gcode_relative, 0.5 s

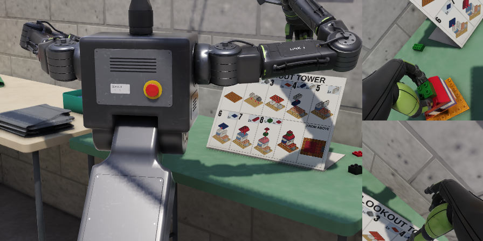R 449 -408 334, 1 0 -100, 92 -39 1, 72, tips 15 -12 123, 16 106 124, 6 44 74, -10 41 66, -22 39 59. L 437 56 115, 2 -1 -100, -65 76 -2, 30, tips 15 -25 124, 24 -70 125, 7 -70 125, -10 -43 56, -22 -42 51. Base. Camera -1362 -353 564, 95 17 -25, 17 -98 -1

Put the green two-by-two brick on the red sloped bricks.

T1 G91 G1 X0.6 Y-2.4 Z0.6 A0.0 B0.0 C0.0 S65.3
T1 M100 (thumb) -0.4 6.1 2.4
T1 M100 (index) -1.1 -5.2 1.4
T2 G91 G1 X0.4 Y0.0 Z1.0 A0.0 B0.0 C0.0 S41.7
T2 M100 (thumb) -1.2 5.8 0.1
T2 M100 (index) 0.0 -3.3 0.1
T2 M100 (middle) 0.1 -3.3 0.0
T2 M100 (ring) 0.3 4.5 7.0
T2 M100 (little) 0.5 2.3 8.0
